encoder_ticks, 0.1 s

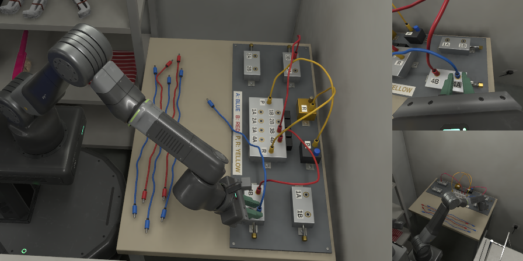R joints 28 48 64 45 40 -68, 709 -281 854, 69 15 -71, 21 -98 0, 20. Torso joints 329. Base. Camera 584 -811 1948, -3 57 -82, 100 5 0
2365,2590,2777,2556,2504,1278,20,329,0,0,2048

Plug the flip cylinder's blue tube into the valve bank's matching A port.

2368,2581,2782,2554,2509,1279,25,329,0,0,2048
